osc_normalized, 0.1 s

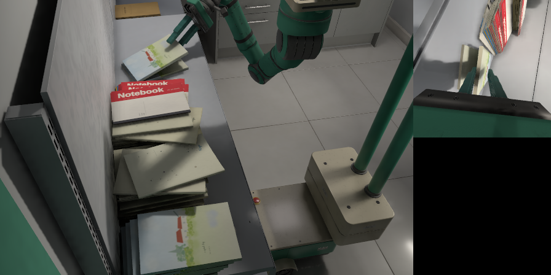R 427 -231 71, 73 48 -50, 48 17 86, 35. Camera 537 948 802, -14 -68 -72, -98 19 1

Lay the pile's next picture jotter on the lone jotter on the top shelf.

[-0.015, 0.003, -0.053, 0.000, 0.000, 0.007, 0.46]
